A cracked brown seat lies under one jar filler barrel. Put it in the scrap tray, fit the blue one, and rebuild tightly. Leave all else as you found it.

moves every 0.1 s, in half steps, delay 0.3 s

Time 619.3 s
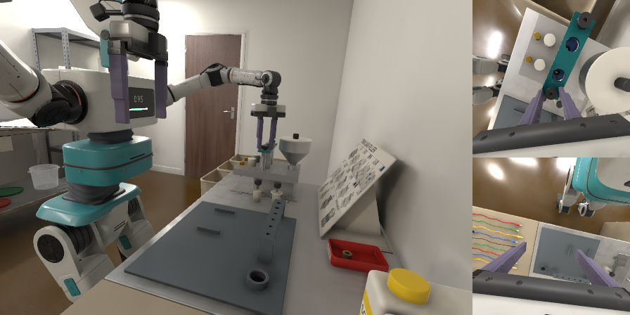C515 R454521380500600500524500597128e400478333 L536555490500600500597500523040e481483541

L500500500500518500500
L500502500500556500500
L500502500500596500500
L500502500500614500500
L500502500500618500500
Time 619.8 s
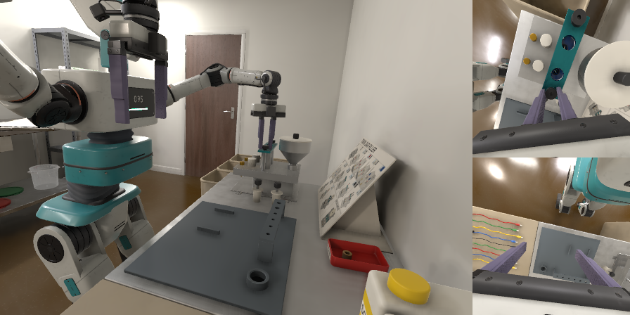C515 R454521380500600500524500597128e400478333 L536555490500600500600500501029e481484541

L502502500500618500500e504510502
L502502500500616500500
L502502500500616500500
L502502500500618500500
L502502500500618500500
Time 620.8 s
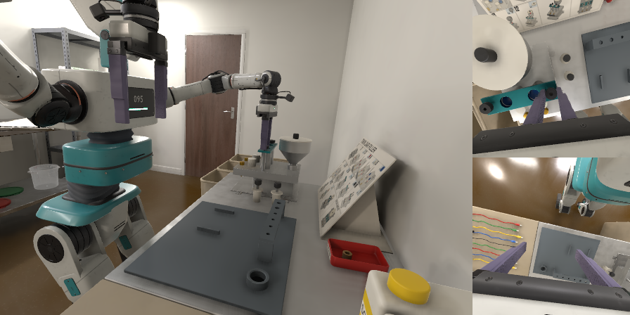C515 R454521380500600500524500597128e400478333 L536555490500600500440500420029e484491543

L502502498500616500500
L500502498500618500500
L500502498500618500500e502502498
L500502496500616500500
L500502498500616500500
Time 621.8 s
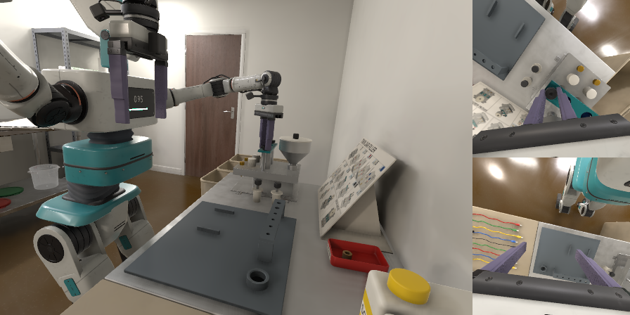C515 R454521380500600500524500597128e400478333 L536555490500600500474500597029e485497544

L498502500500566500500
L498502500500524500500
hold
hold
L498502500500498500511
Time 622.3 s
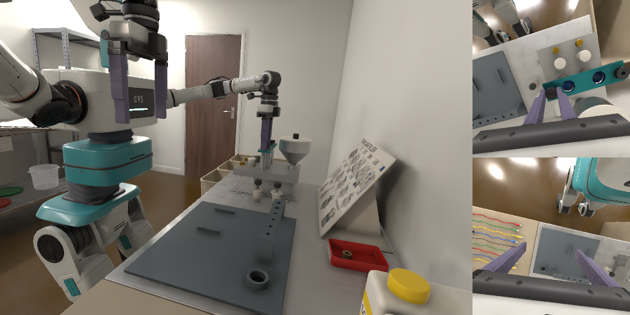C515 R454521380500600500524500597128e400478333 L536555490500600500547500588029e485498544

L498502500500496500500
L498502500500492500500
L500502500500480500500
L502500500500442500500
L500498500500402500500
L500498500500386500500
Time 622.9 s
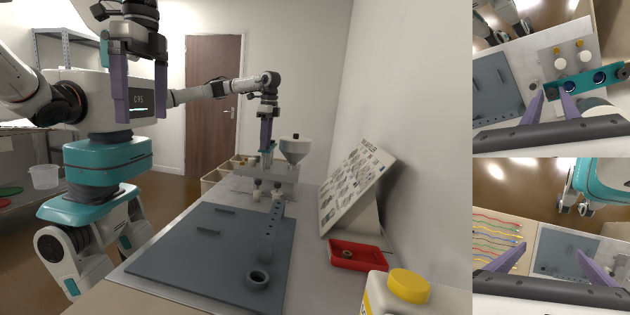C515 R454521380500600500524500597128e400478333 L536555490500600500540500591040e485498544

L500500500500384500500e498488498
L500500500500384500500
L500500500500382500500
L500500500500382500500
L500500500500384500500e496488500
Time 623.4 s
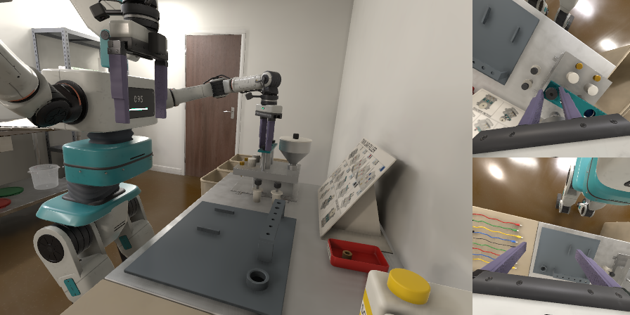C515 R454521380500600500524500597128e400478333 L536555490500600500442500582040e485496544

L500500500500384500500
L500500500500384498500
L500500500500384498500
L500500500498382500500
L500500500498382500500e496486498
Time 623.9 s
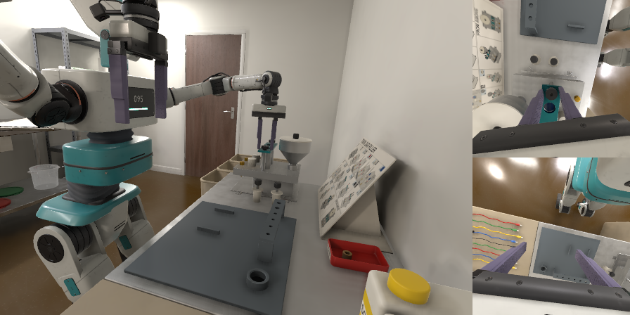C515 R454521380500600500524500597128e400478333 L536555490500600500401500484040e484493543

L500500500500384500500
L500498500500384500500
L500500500500382500500
L500500500500382500500
L500500500500384500500e496482496
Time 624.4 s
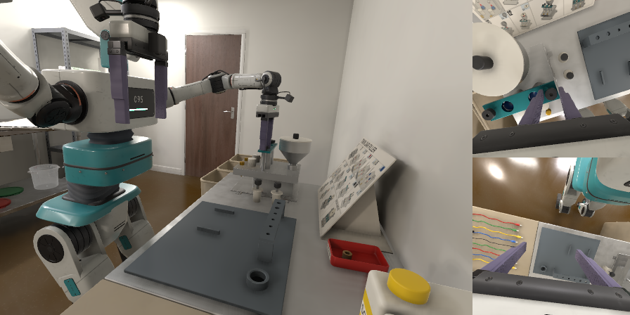C515 R454521380500600500524500597128e400478333 L536555490500600500471500404040e483490543

L500500500502384500500
L500500498502384500500
L500500500500384500500
L500500502500384498500
L500500502500382498500e495482493
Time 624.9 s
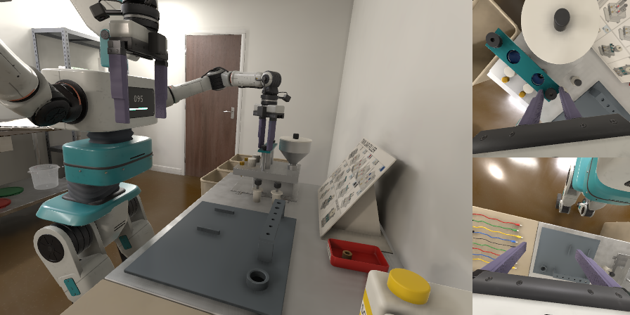C515 R454521380500600500524500597128e400478333 L536555489500600500574500433040e483487542

L500500498500390500500
L500498498500434500500
L500500500500478500500
hold
hold
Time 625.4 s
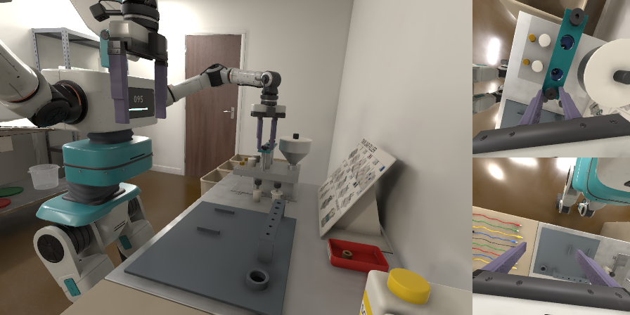C515 R454521380500600500524500597128e400478333 L536555489500600500598500522040e481483541

L500500500500502500460
L500500500500504500500
L500500500500508500500
L500500500500518500500
L500500500500556500500
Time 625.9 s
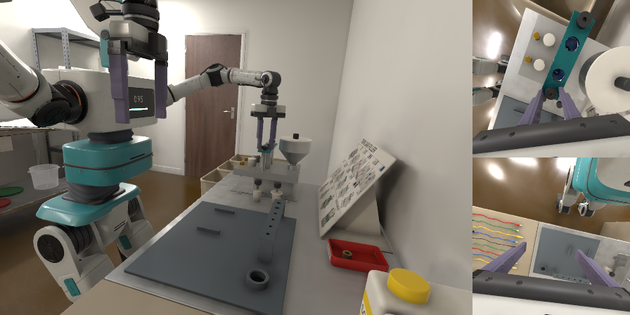C515 R454521380500600500524500597128e400478333 L536555490500600500598500522040e481483541

L500500500500596500500
L500500500500614500500
L500500500500616500500
L502500500500616500500e504510502
L502500500500618500500
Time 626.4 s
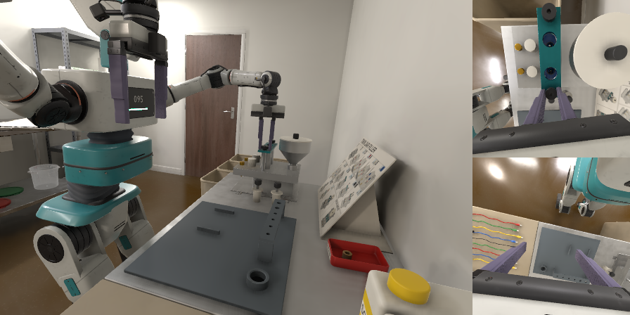C515 R454521380500600500524500597128e400478333 L536555490500600500591500459028e482486542

L502500500500618500500
L502500500500616500500
L502500500500616500500
L502500498500618500500e502504498
L502500498500618500500
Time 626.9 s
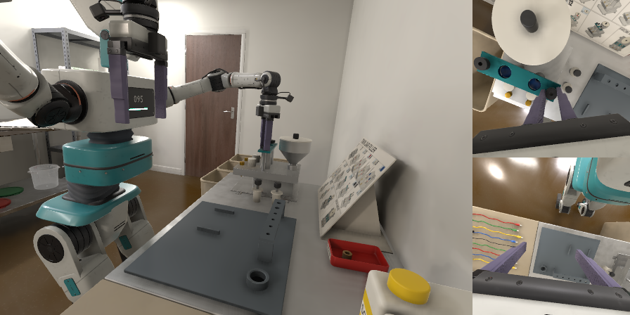C515 R454521380500600500524500597128e400478333 L536555490500600500503500400028e483490543

L502500498500616500500
L502500498500616500500
L502500498500618500500
L500500498500618500500
L500500498500616500500
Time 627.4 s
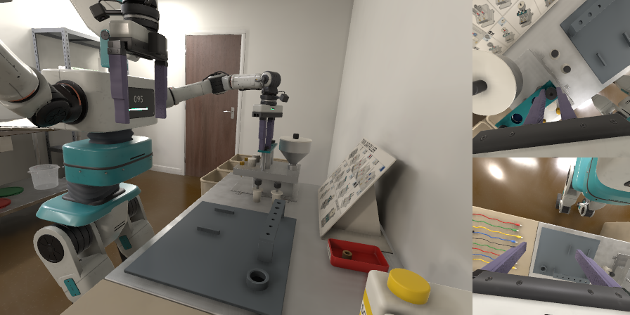C515 R454521380500600500524500597128e400478333 L536555490500600500412500453028e484493544

L500500498500616500500e504504496
L500500498500618500500
L500500498502618500500
L500500498502616500500
L500500498500616500500
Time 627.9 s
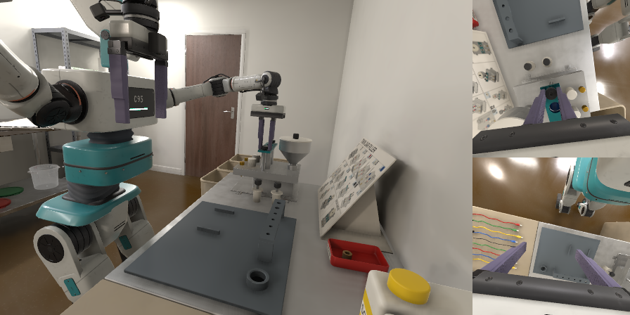C515 R454521380500600500524500597128e400478333 L536555490500600500420500559028e485495544

L500500498500618500500e502502498
L500500498502618500500
L500500498502610500500
L500500500502568500500
hold
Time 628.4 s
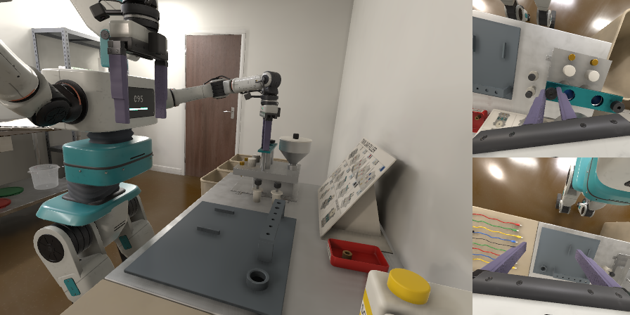C515 R454521380500600500524500597128e400478333 L536556490500600500518500598028e485497544

hold
L500500500502500500500
hold
L500500500500500500512
hold
L500500500502498500500
L500500500502492500500
L500500500500480500500
